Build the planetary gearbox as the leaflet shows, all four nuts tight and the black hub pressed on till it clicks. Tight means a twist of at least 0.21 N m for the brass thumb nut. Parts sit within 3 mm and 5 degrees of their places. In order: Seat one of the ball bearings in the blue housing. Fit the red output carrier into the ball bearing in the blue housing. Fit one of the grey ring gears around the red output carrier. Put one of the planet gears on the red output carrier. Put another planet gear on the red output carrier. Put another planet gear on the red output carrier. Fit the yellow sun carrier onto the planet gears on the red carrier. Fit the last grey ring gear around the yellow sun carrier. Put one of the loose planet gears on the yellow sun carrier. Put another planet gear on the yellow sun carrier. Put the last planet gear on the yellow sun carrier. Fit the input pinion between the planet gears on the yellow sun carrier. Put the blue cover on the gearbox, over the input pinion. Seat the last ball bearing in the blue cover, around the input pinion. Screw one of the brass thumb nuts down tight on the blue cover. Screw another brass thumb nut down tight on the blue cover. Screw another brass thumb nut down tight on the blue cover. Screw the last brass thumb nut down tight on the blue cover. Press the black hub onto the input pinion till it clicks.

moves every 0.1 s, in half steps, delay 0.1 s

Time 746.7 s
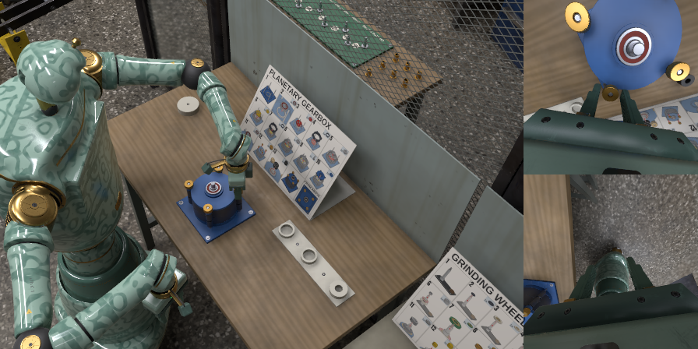C553 R441837401502600500445501416055e384784355 L479850501500600500487500599031e447791566

hold
hold
L498498501500528500500
L498498501500576500500
L498498501500606500500
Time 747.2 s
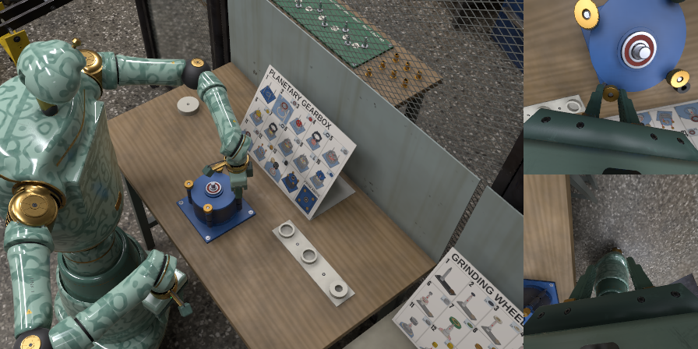C553 R441837401501600500445501416055e384784355 L479850501500600500493500600027e447791566

L498498501500614500500
L498498501500616500500
L498498501500618500500e493528497
L498498501500616500500
L498498501498616501500
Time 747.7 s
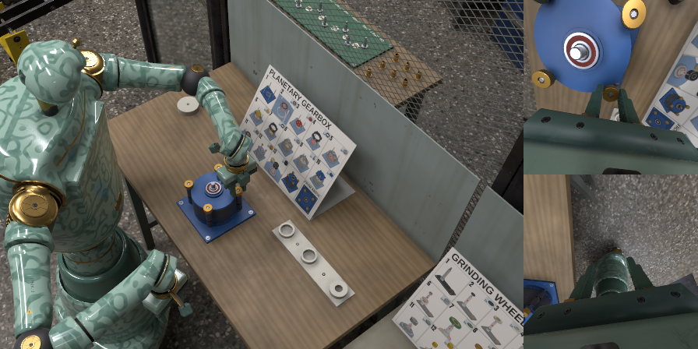C553 R441837401501600500445501416055e384784355 L479850501501600500586499551027e446797566

L497498499498614501500
L497498499500616500500
L497498499500616500500
L497498499500616500500e490526492
L497498499500616500500
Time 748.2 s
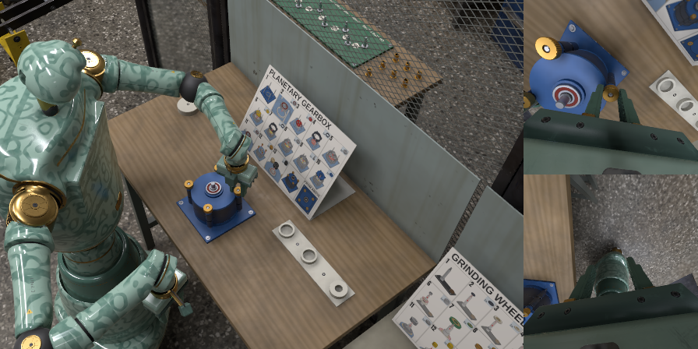C553 R441837401501600500445501416055e384784355 L479850501501600500583499445027e444803564

L497498499500616500500
L497498499500618500500
L497498499500614500500e492524491
L496498500500614500500
L496498500500618500500
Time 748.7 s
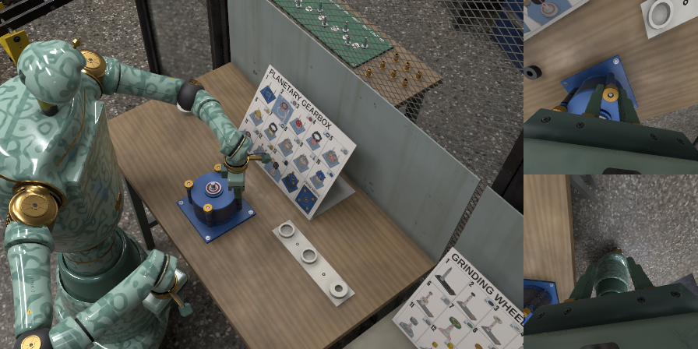C553 R441837401501600500445501416055e384784355 L479850501501600500487500401027e442809562

L496498500500616500500
L496498500500618500500e488524484
L497498499498618501500
L499500498500618500500
L499500498500592500500
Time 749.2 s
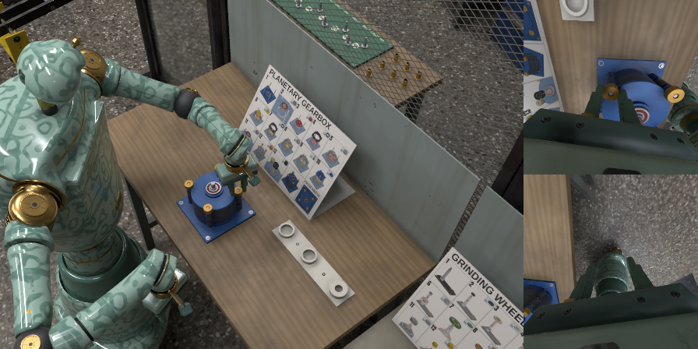C553 R441837401502600500445501416055e384784355 L479850501501600499406500467028e439815559

L497500499500546500500
L497500499500512500500
hold
hold
L497500499500522500500
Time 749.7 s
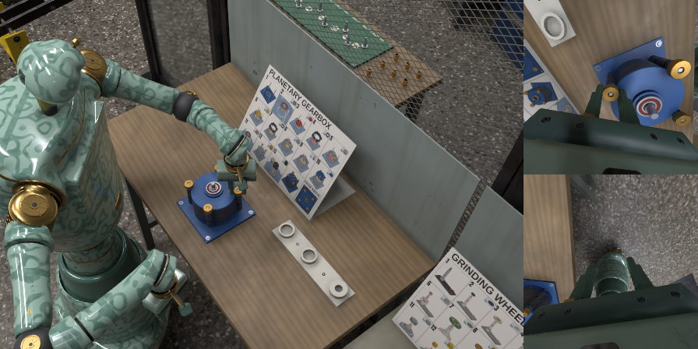C553 R441837401501600500445501416055e384784355 L479850501501600500400501498026e438817557

L497500499500542500500e494512490
L497500499501532502500
L497500499501514502500
hold
hold
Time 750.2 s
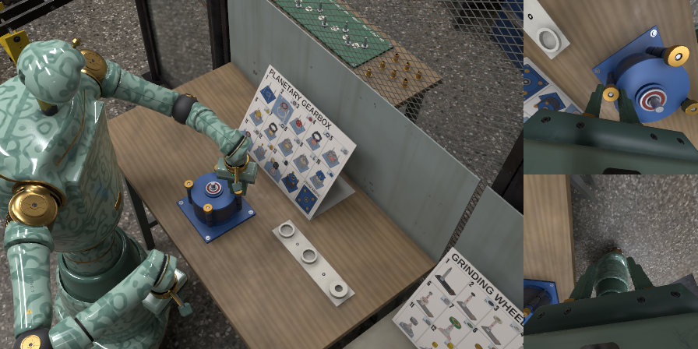C553 R441837401502600500445501416055e384784355 L479850501501600500402501517027e437818556

L497500499498502501515
L497500499498502501509
hold
hold
L500492500
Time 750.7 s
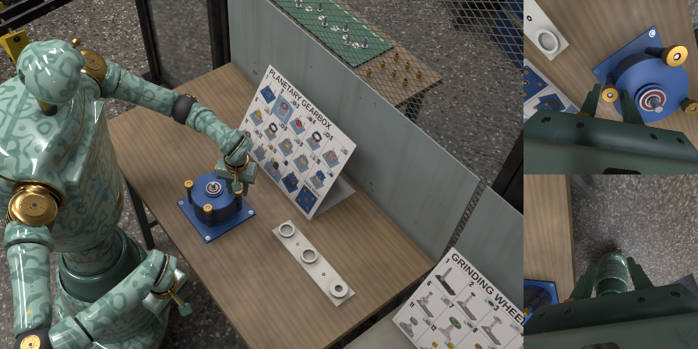C553 R441837401502600500445501416055e384784355 L479850501500600499402500518036e437818556

L498482501
L499472503
L500466504500498500500
L503474512500490500516
L507486526500480500500
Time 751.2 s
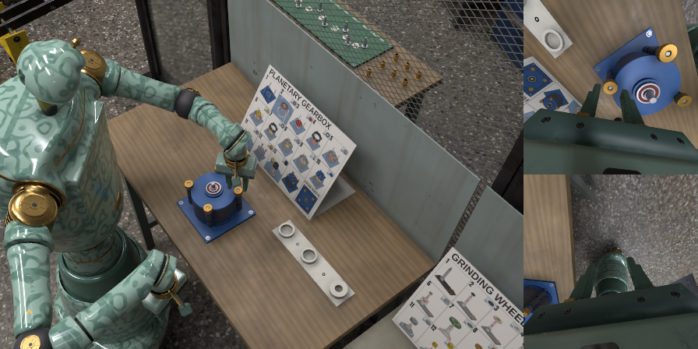C553 R441837401502600500445501416055e384784355 L479844501501600499401501517036e440814558

L509496540500472500500
L508500550500464500500
L506506562500454500500
L505516582500438500500e480504565
L498524594500428500500e469510574
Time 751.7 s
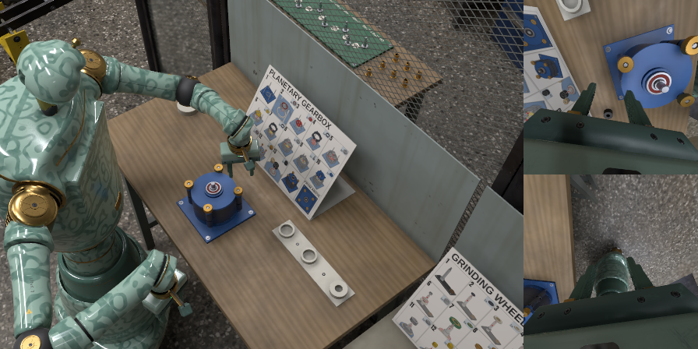C553 R441837401502600501445501416055e384784355 L481844515501600499402501481052e439811569

L489532597501424502500e461510580
L478540592501426502500e453514575
L471550585500430500500
L467552575500438500500
L467548564501446502500
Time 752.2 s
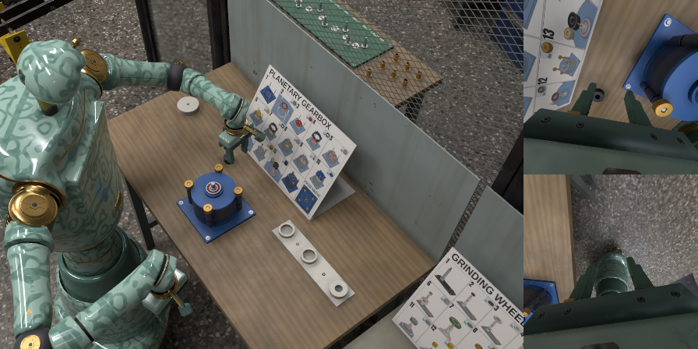C553 R441837401502600501445501416055e384784355 L476855541501600499438500421052e427815589

L468542551501456502500
L470536543500464500500
L475526532500472500500
L483516522502482499500
L490508511500490500500
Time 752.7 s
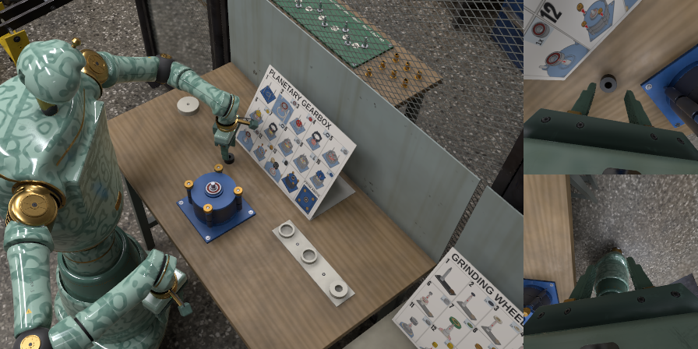C553 R441837401502600500445501416055e384784355 L469865553501600499470499404052e415818601

hold
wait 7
L499500498
hold
hold
hold
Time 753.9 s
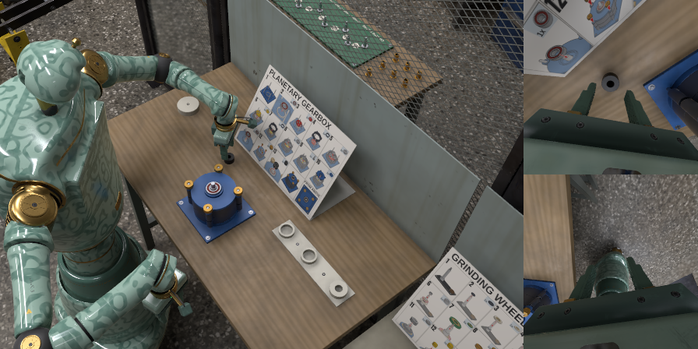C553 R441837401502600500445501416055e384784355 L468866553501600499473499404052e413818602

L500510500501500497500
L500520500
L500532500501500497500
L501538502500500496500
L501532502
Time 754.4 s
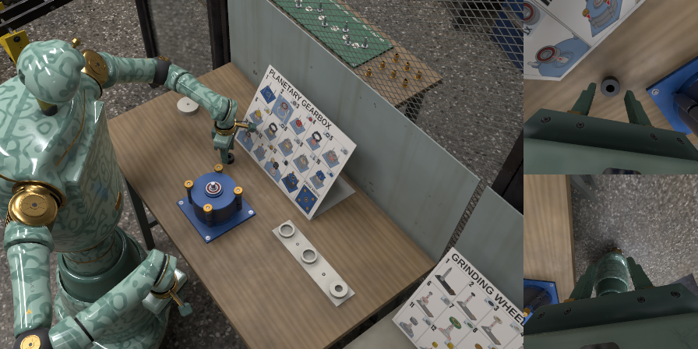C553 R441837401502600500445501416055e384784355 L468872553502600499473500404052e412820601

L500520500e490516492
L499508498
hold
hold
L500498500500500500472
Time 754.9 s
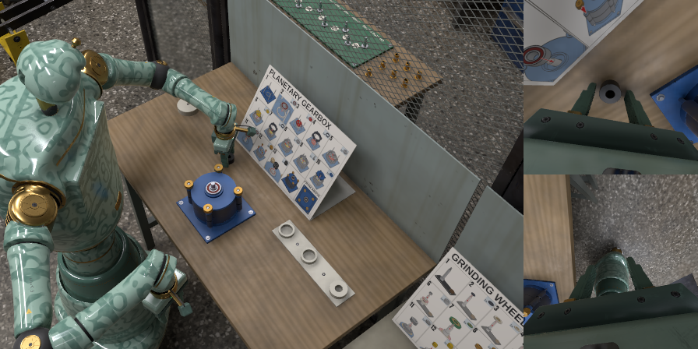C553 R441837401502600500445501416055e384784355 L468876553503600499473500404052e410823599

hold
hold
hold
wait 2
L498488501
L500474500
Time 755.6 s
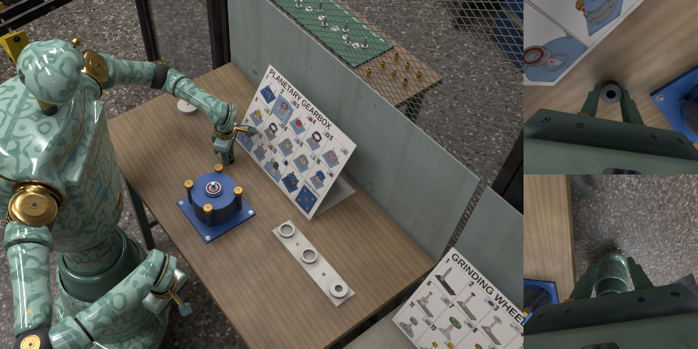C553 R441837401502600500445501416055e384784355 L468875553503600499473500404035e410823599

L499462491
L497452481
L495442470
L494436464
L494426457
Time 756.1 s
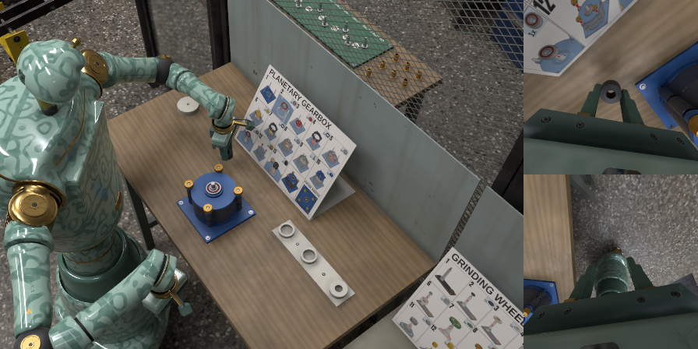C553 R441837401502600500445501416055e384784355 L468863548504600499473500404035e414819600

L492416446500500500500
L490416435
L488424429
L487442416
L485460405e556476436
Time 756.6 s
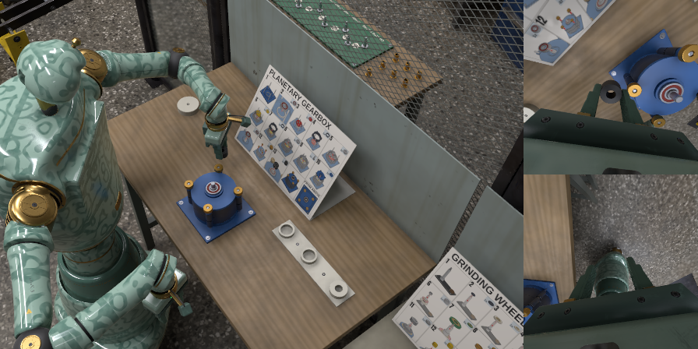C553 R441837401502600500445501416055e384784355 L465842532504600500473501404035e428807595

L485476405
L485484410
L488490425
L488494441
L491496460
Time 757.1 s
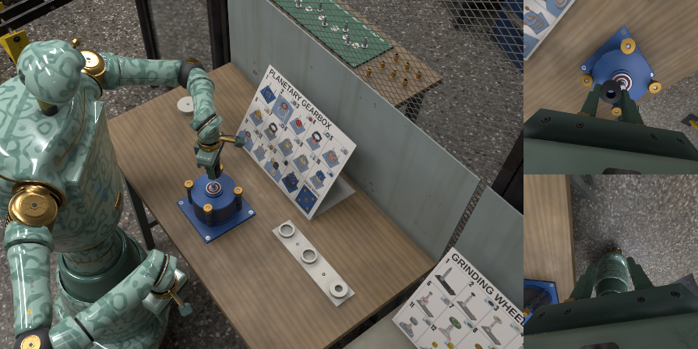C553 R441837401502600500445501416055e384784355 L461837508504600500473501404035e441801577

L495498477
L498498489
hold
hold
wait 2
L498506501
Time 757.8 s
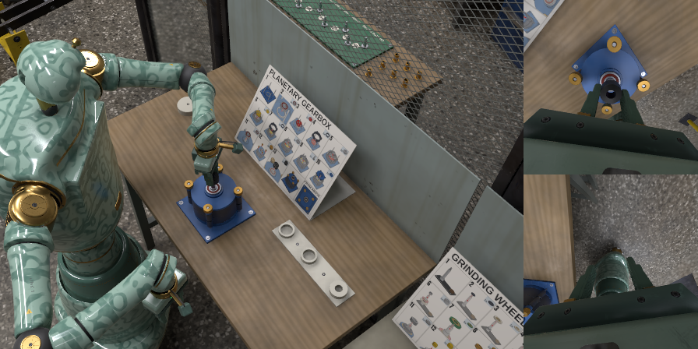C553 R441837401502600500445501416055e384784355 L460836503504600499473500404035e443801572

L497512502
L497514502
L498514504
L498514504498500501500
L498514501e490522499
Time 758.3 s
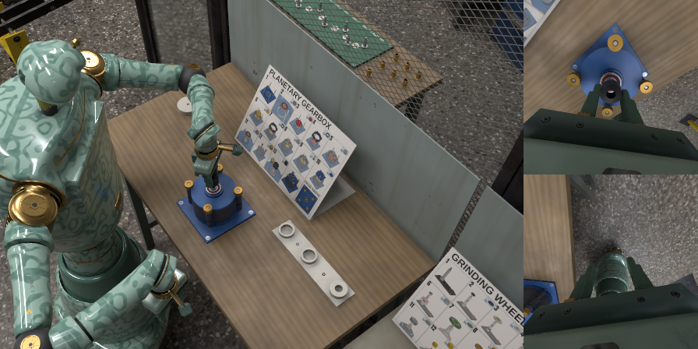C553 R441837401502600500445501416055e384784355 L460840504504600499473500404035e442803573

L500514500
L497516499
L498516501
L498518501
L500516500
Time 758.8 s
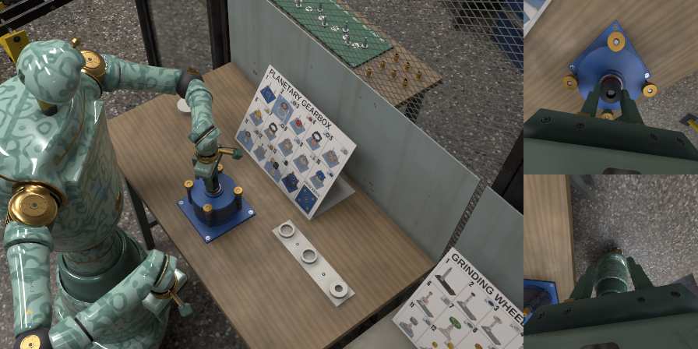C553 R441837401502600500445501416055e384783355 L460844504503600499473499404035e440808572

L498512501
L498512501
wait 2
L498508501
L498504501
L498498501
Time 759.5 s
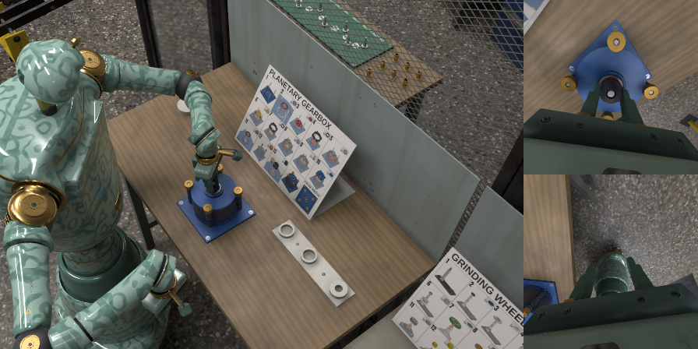C553 R440837401502600500445501416055e384784355 L460845504504600498473500404035e439809572

L498494501
hold
hold
hold
L498500501
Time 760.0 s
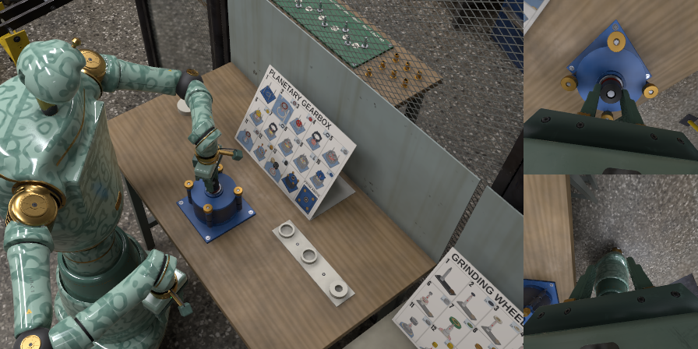C553 R441837401502600500445501416055e384783355 L460845504503600498473499404035e439808572

L498504501500500500514
L498504501500500500512
hold
hold
L500498500
L500488500
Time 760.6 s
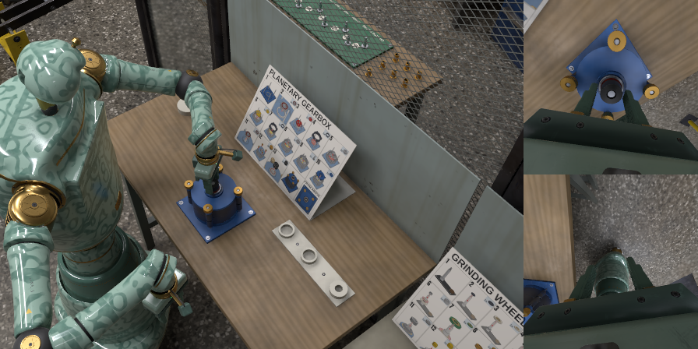C553 R441837401502600500445501416055e384783355 L460846504503600498473499404047e439809572

L498476501
L499468503
L499466506
L497476521
L495486537500498500500
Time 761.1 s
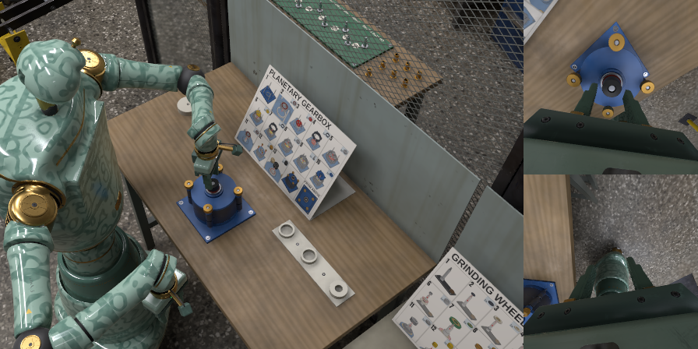C553 R441837401502600500445501416055e384783355 L460839504503600498473499404047e441803573

L491492549501496502500e485496543
L488494560501496502500e478498552
L487496577501496502500e466498569
L486496597501494502500
L482498606501494502500
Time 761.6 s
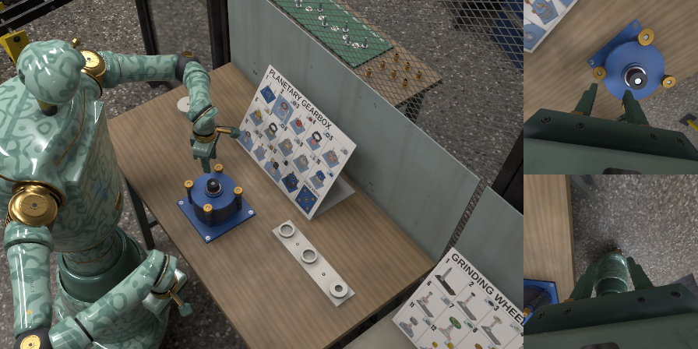C553 R441837401501600501445501416055e384783355 L457837519503600499476500403047e436802587

L482498609501494502500
L483498608501494502500
L483500608501494502500
L484500605501494502500e419486566
L485500595501494502500
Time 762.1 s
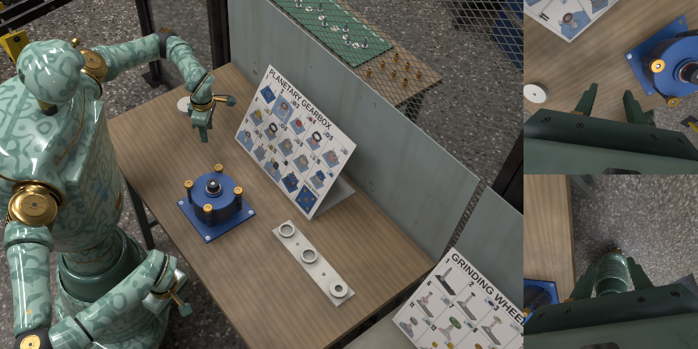C553 R441837401502600501445501416055e384783355 L453836549502600499482499402047e416798611

L487502580501494502500
L489504564
L492504543
L497502525500498500500
L500500512
